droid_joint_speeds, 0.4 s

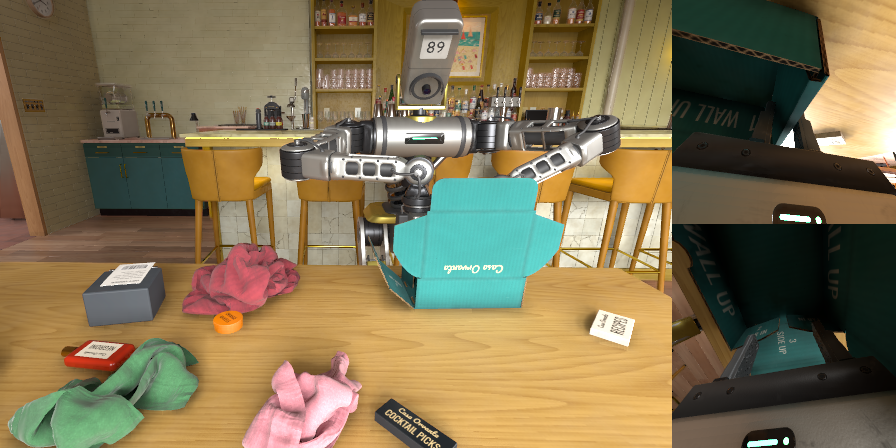R joints 80 32 -88 103 81 -88 -20, 423 -96 83, 1 1 -100, 100 2 1, 76. L joints 96 36 -120 120 49 -64 97, 440 121 49, 48 -3 -88, 3 100 -1, 25. Torso joints 329. Base. Camera 1191 -316 402, -96 5 -28, 5 100 0

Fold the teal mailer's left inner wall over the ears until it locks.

[0.00, 0.00, 0.00, 0.00, 0.00, 0.00, 0.00, 0.31, -0.10, -0.02, -0.03, -0.05, -0.11, 0.03, 0.03, 0.72, 0.000, 0.000, 0.000, 0.000]
